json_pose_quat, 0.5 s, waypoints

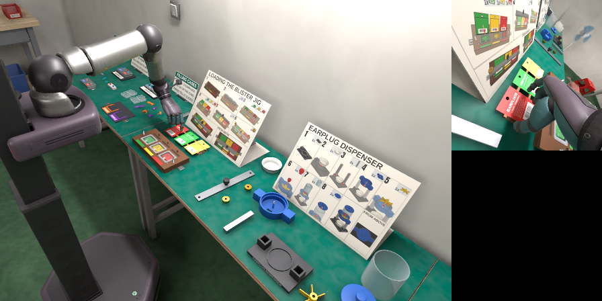R 552 124 847, -1 0 -100, 1 -100 0, 51, tips 15 1 124, 15 92 125, 6 43 74, -10 40 66, -21 39 60. Base. Camera -114 -956 1683, 54 57 -62, 76 -65 5
{"arm": {"position": [0.552, 0.124, 0.847], "rotation": [0.002, 1.000, 0.006, -0.003], "gripper": 0.051, "thumb": [0.015, 0.001, 0.124], "index": [0.015, 0.092, 0.125], "middle": [0.006, 0.043, 0.074], "ring": [-0.010, 0.040, 0.066], "little": [-0.021, 0.039, 0.060]}, "base": [0.000, 0.000, 0.000]}

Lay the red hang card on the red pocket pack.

{"arm": {"position": [0.552, 0.125, 0.824], "rotation": [0.002, 1.000, 0.006, -0.002], "middle": [0.006, 0.043, 0.073]}}
